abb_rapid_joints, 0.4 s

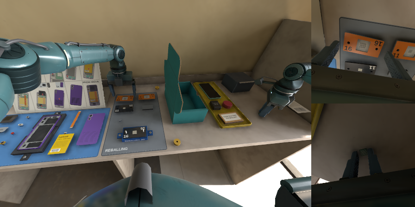R joints 113 77 -124 79 97 -80 -48, 430 -551 816, 0 -1 -100, 74 -67 1, 21. L joints 103 8 -124 50 121 -77 29, 606 110 842, 0 1 -100, -8 -100 -1, 99. Torso joints 277. Base. Head -6 42. Camera 112 -8 1211, 74 -7 -67, -10 -99 0
T_ROB_R: MoveAbsJ [113.2,76.7,-124.3,78.5,96.9,-79.8,-48.3], vmax, fine, tool0;
T_ROB_R: g_MoveTo 20.6;
T_ROB_L: MoveAbsJ [103.5,8.1,-123.6,49.9,120.8,-76.5,29.5], vmax, fine, tool0;
T_ROB_L: g_MoveTo 99.3;
Set_torso [276.6];
Set_base [0.0,0.0,0.0];
Set_head [-5.7,42.4];

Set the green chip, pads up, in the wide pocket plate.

T_ROB_R: MoveAbsJ [112.5,76.3,-124.2,78.1,97.1,-79.2,-48.9], vmax, fine, tool0;
Set_head [-5.8,42.3];
